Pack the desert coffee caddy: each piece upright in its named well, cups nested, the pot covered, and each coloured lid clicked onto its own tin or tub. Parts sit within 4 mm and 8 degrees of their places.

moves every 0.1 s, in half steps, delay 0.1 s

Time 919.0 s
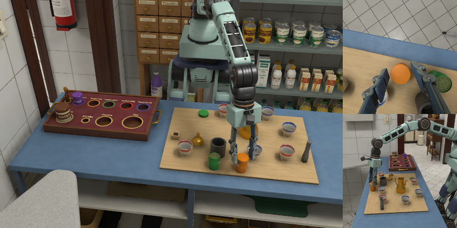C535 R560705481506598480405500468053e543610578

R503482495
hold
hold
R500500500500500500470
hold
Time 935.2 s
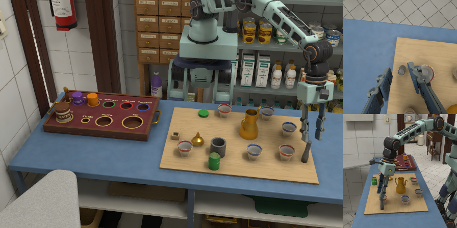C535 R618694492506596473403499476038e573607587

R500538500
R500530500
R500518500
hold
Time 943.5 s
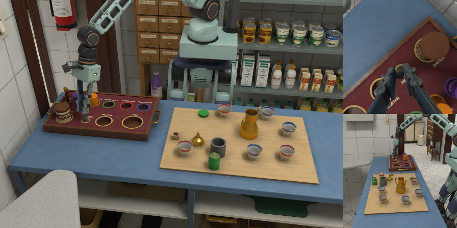C535 R413702547483596478419499559019e483591612

hold
R502488499
R504468501
R528456505499494498500
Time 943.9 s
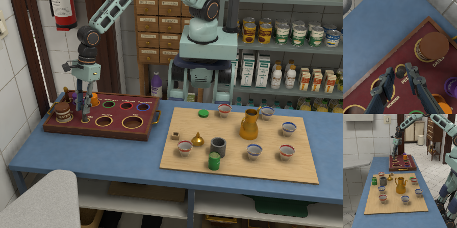C535 R414700547483596478419499559028e484590612

R562458508501486498532
R588466512502480499500
R598476511504476499500
R603484514503474497500
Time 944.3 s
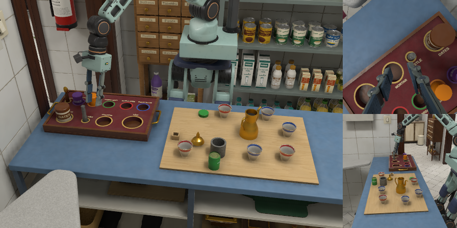C535 R428692549486596477413499550043e491580617

R603490512503474497500
R607494513505474497500
R605496511505476497500
R605500513503474497500
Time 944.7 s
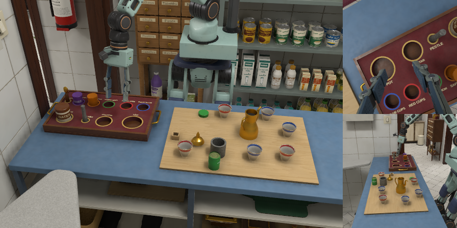C535 R450690552492597477405499532060e500570623

R607502513504474499500
R605504513506474498500
R606506511505474497500
R603508514503474497500
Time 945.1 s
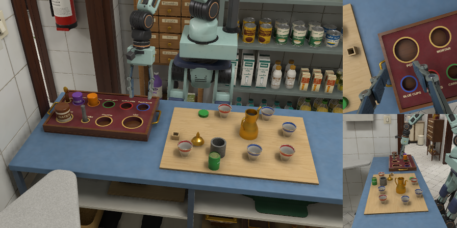C535 R470690555495598479401499516060e509564627

R603510514504474499500
R605512513504474499500
R603516512504474499500
R603518512504474499500
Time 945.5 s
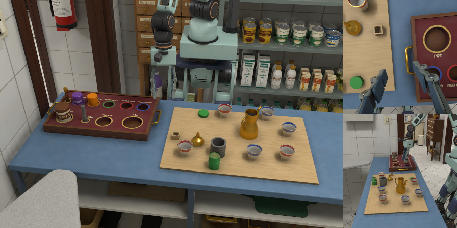C535 R493692558500598481400499496060e516561630

R601522512504474499500
R601528512504474499500
R601534512504474499500
R592542511504476501500
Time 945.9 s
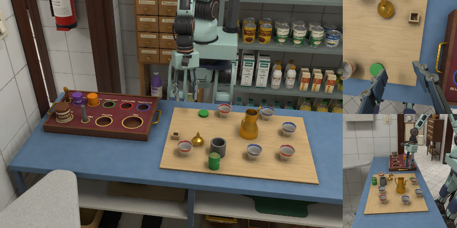C535 R517698561504599484403499474060e522560628

R584552511504476501500
R560554507502482499500
R532546504
R513530503500496500500
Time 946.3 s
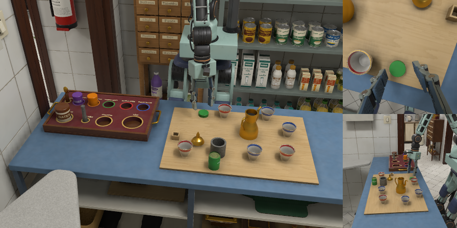C535 R532707563505599487408499461060e526563620

R504512501
hold
hold
hold
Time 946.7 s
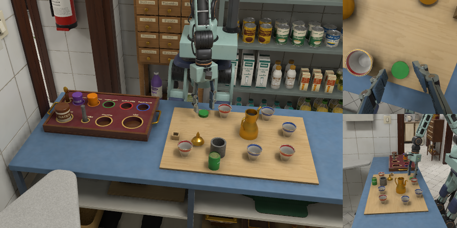C535 R534711564505599487409499459060e527565616

R500502500
R500514500
R500526500
R499530498
R500526500
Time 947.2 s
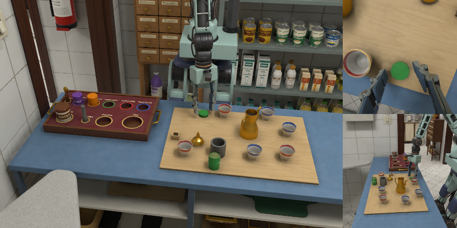C535 R534714564505599487409499460060e527567614

R500514500
hold
R500500500500500500471
hold
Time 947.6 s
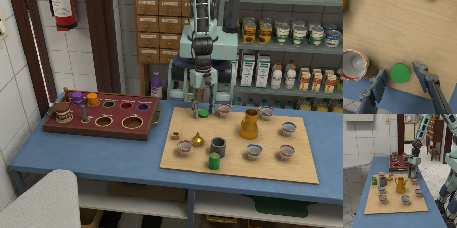C535 R534717564505599487409499459060e527569611

hold
hold
hold
hold
